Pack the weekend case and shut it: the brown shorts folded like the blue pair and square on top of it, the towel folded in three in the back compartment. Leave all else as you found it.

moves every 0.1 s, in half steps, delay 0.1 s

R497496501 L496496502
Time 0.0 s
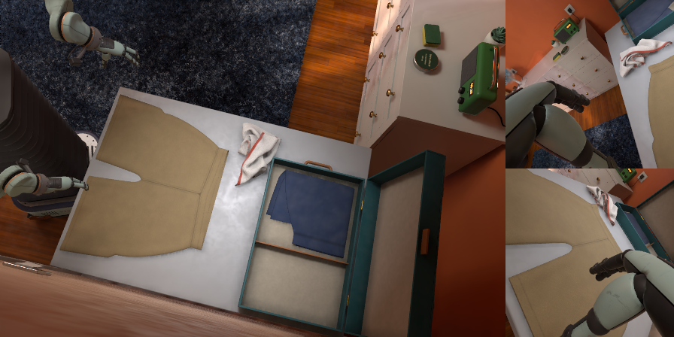C572 R366834342500600500599500517081t513490603i518589604m503590605e274794313 L411776426500600500401500483081t513510603i518411604m503411605e354718488

B500503497
B501512490
L497498505 B502524480
B504536471
B505546463
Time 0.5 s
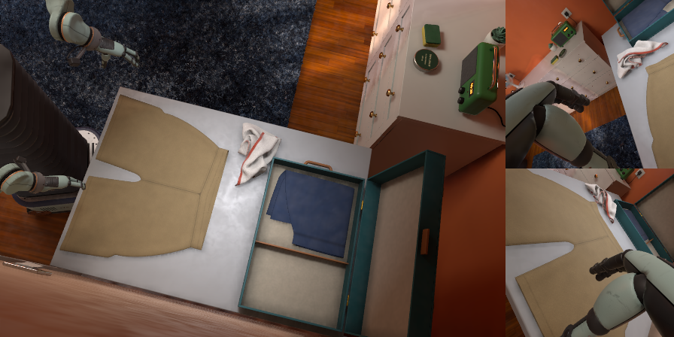C572 R362835344500600501599500512081t513490603i518589604m503590605e270794319 L411776426500600501401500487081t513510603i518411604m503411605e356718492

R499494513 B506553457
B507559452
B507564451
B507564449
B507561450
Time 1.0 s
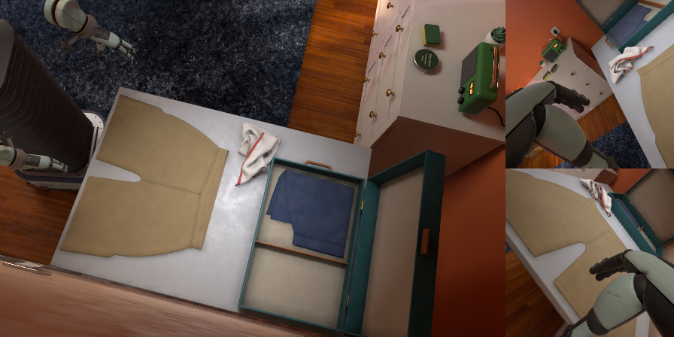C572 R346834362501600501600499495081t513490603i518589604m503590605e257796353 L409774434501600501400501505081t513510603i518411604m503411605e368719511

B508557451
B506549459
B504540467
B502529475
B501517485
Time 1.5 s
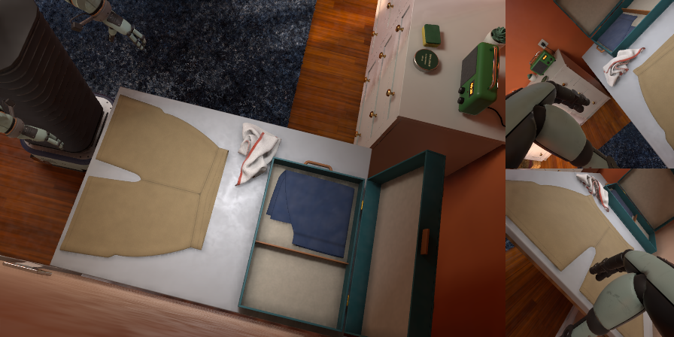C572 R340833383500600500598499479081t513490603i518589604m503590605e245796391 L414775446500600499402500521081t513510603i518411604m503411605e383718530

B501506494
B501503496
B500506491
B500510484
B500515477
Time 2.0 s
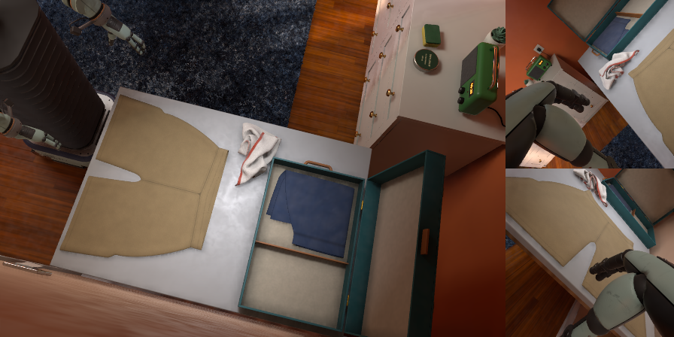C572 R338834383500600501597500475081t513490603i518589604m503590605e244796398 L414776441500600501403500525081t513510603i518411604m503411605e387718531

B500521470
R502504513 B501525464
L505504503 B501528458
B501531453
B502535447
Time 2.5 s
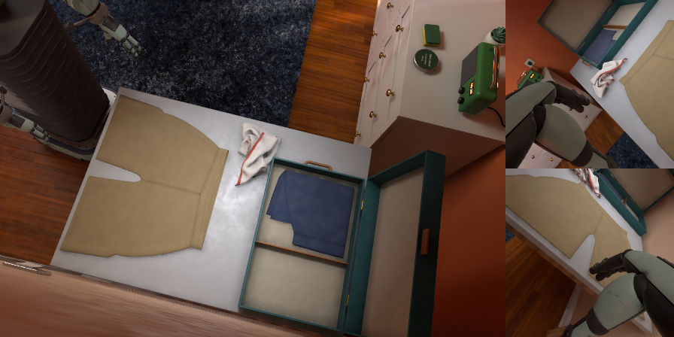C572 R328833391500600500593500462081t513490603i518589604m503590605e238796416 L411775440500600500407500537081t513510603i518411604m503411605e396718531

B503539442
B502543438
B502546432
B505553423
B507555421
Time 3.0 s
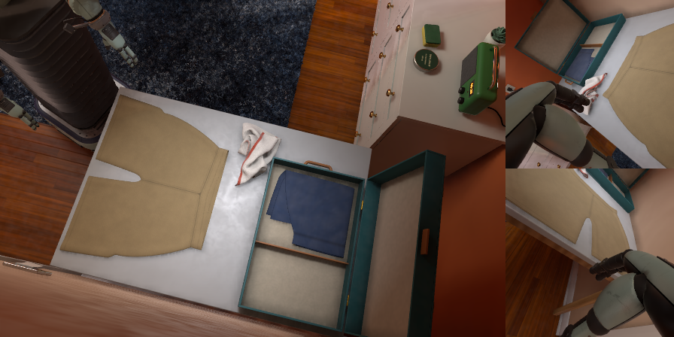C572 R315833408499600500579501439081t513490603i518589604m503590605e229795460 L409776433499600500420499560081t513510603i518411604m503411605e415717523

B504552422
R491506499 B503551422
B503552420
B502554420
B503555418
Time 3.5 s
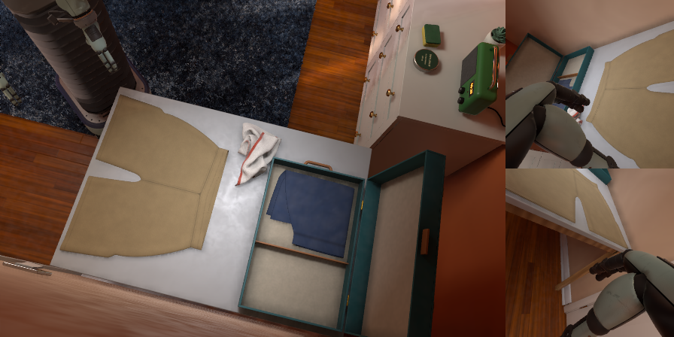C572 R301833432500600500560499420081t513490603i518589604m503590605e233794497 L398774430500600500440500580081t513510603i518411604m503411605e428718510

B505555418
B505554418
B505553419
B505553421
B504552422
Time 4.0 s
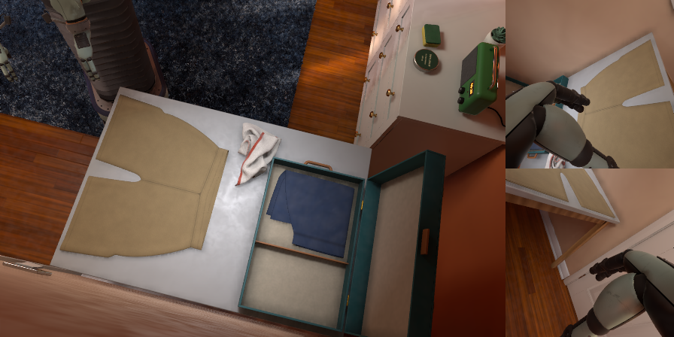C572 R297834457500600501532500405081t513490603i518589604m503590605e252794540 L388776424500600500468500595081t513510603i518411604m503411605e439719493

B504550425
B503548429
B503546432
B503543436
B502540441
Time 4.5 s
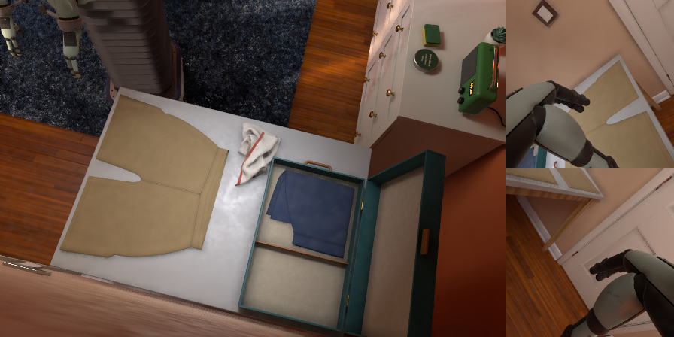C572 R301833481500600500504500400081t513490603i518589604m503590605e281794573 L379775425500600500496500600081t513510603i518411604m503411605e447719475

B502537445
B502534450
B501530456
B501525462
B501521468
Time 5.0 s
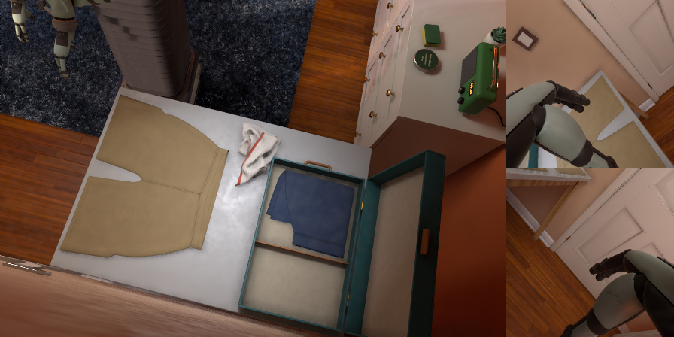C572 R307833497500600500485500401081t513490603i518589604m503590605e307794592 L373775426500600500515500599081t513510603i518411604m503411605e449719462

B500517474
B500513481
L498500503 B500509488
B500504494
B502504498
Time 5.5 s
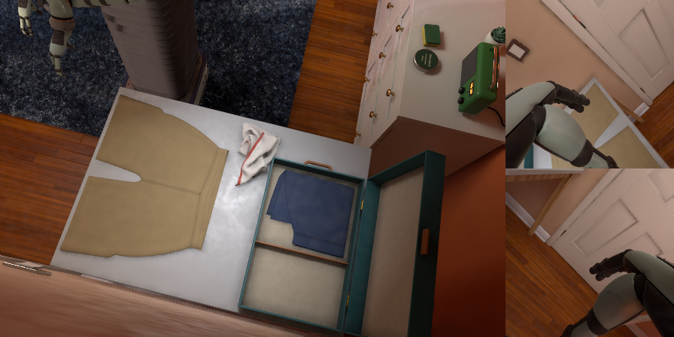C572 R310834503500600500477500403081t513490603i518589604m503590605e319794598 L370775427500600500523500597081t513510603i518411604m503411605e449719456

B505512500
B509522501
B514532501
B518541500
B520548500
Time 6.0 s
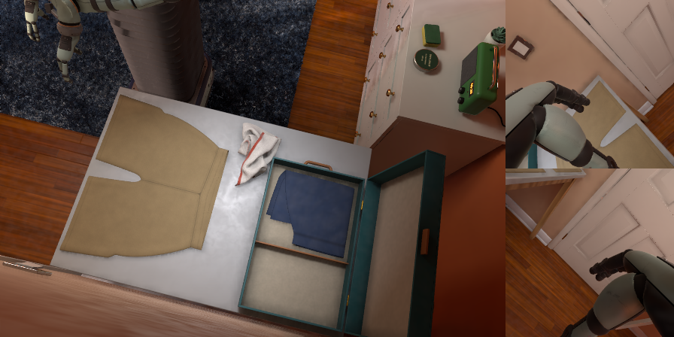C572 R319834496501600500477500403081t513490603i518589604m503590605e328794592 L379775421501600500523500597081t513510603i518411604m503411605e458719450

B522553500
B524557500
B525559500
B525558500
B524555500
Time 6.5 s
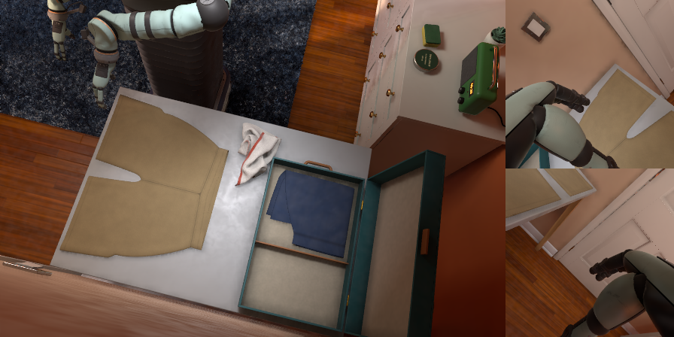C572 R347834476500600500477500403081t513490603i518589604m503590605e354794573 L407775400500600500523500597081t513510603i518411604m503411605e484719431

B522551500
B519545500
B516537500
B512528500
B507517500
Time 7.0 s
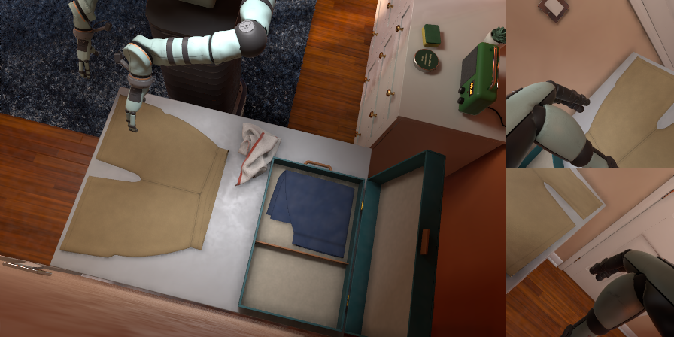C572 R370833459500600500477500403081t513490603i518589604m503590605e377794557 L430775383500600500523500597081t513510603i518411604m503411605e507719414

B503507500
hold
hold
hold
hold
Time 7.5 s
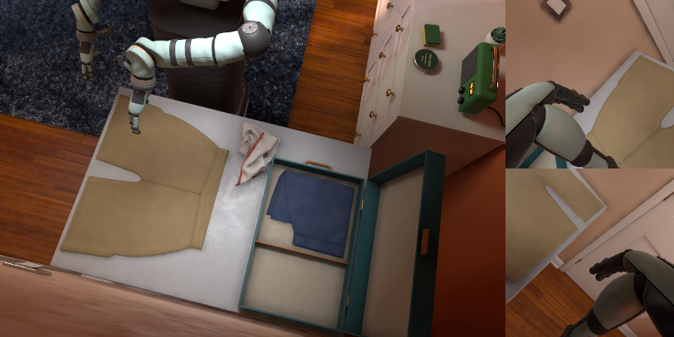C572 R371834458500600500477500403081t513490603i518589604m503590605e381794553 L431775383500600500523500597081t513510603i518411604m503411605e511719411

hold
hold
hold
hold
R501502503 L513502501500496500500
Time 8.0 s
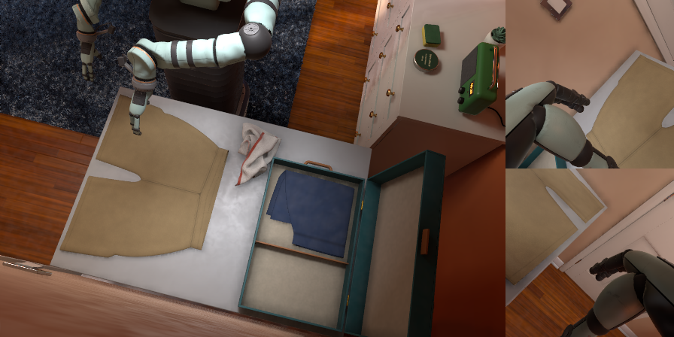C572 R371834457500600500477500403081t513490603i518589604m503590605e381794553 L431775382500600500523500597081t513510603i518411604m503411605e511719411

L530506497502494501500
L547508491503490502500
L558508489506486501500
L568510488506484501500
L573512488508482502500
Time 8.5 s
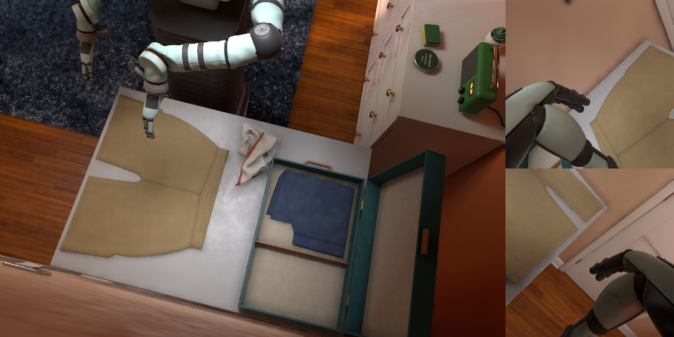C572 R371834457500600500477500403081t513490603i518589604m503590605e381794553 L442777380499600503514497599081t513510603i518411604m503411605e518719410

L573512488508480502500
L574510486506480501500
L576510487507482500500
L576512487509482501500
L574512486508480502500
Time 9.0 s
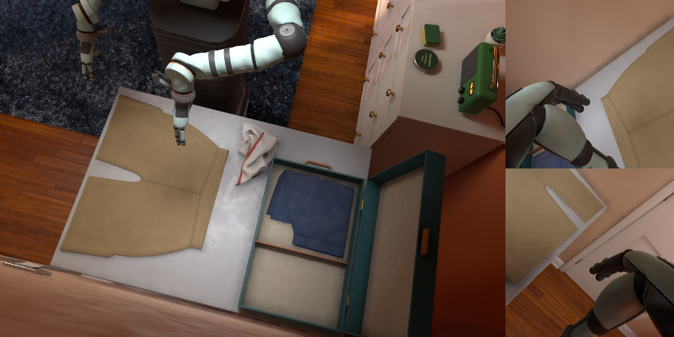C572 R371834458500600500477500403081t513490603i518589604m503590605e381794553 L462780376496599509496490599081t513510603i518411604m503411605e534718411

L576512487506480501500
L576512487506482501500
L574512486506482501500
L574512486507482500500
L574512486508482502500
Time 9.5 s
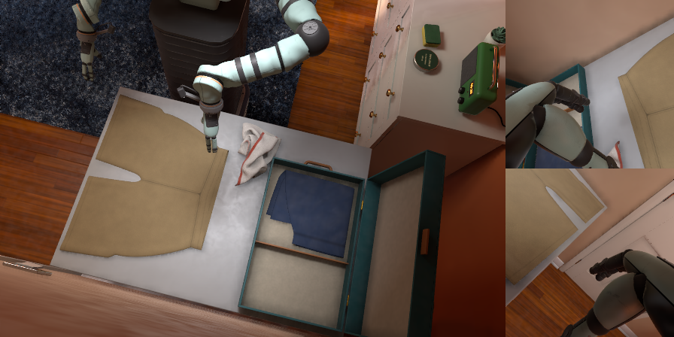C572 R372834457500600500477500403081t513490603i518589604m503590605e381794553 L483783372491599515478484596081t513510603i518411604m503411605e548719414

L574510486508480502500
L576510487506480501500
L575512489506482501500
L573512488506482501500
L574512486506480501500
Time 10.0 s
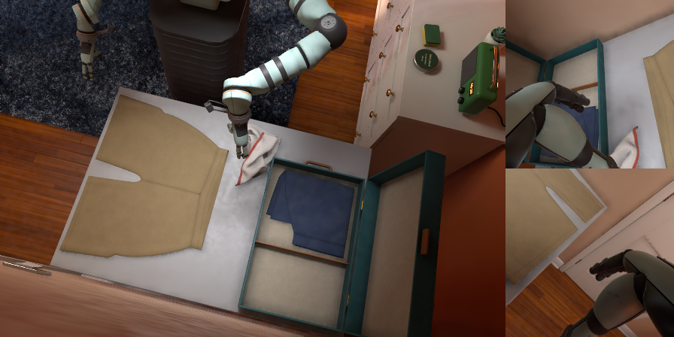C572 R372834457500600500477500403081t513490603i518589604m503590605e381794553 L503785368486597519462476589081t513510603i518411604m503411605e560719420

L574512486507480500500
L574512486507482500500
L573510488506482501500
L573510488506482501500
L573512488506482501500
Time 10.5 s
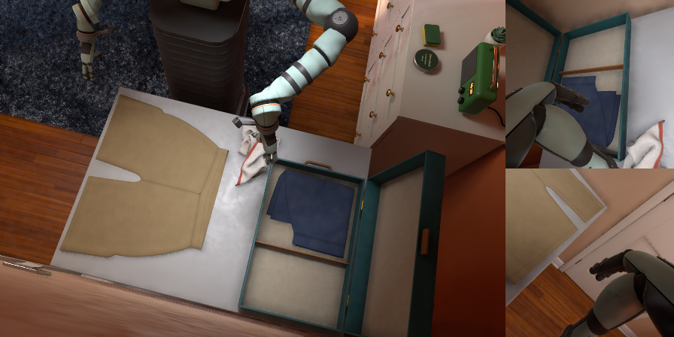C572 R372834457500600500477500403081t513490603i518589604m503590605e381794553 L524788364480595523447470579081t513510603i518411604m503411605e568720425

L573512488506480501500
L573510488506480501500
L567510489506484501500
L559510491504486500500
L545508492503488499500
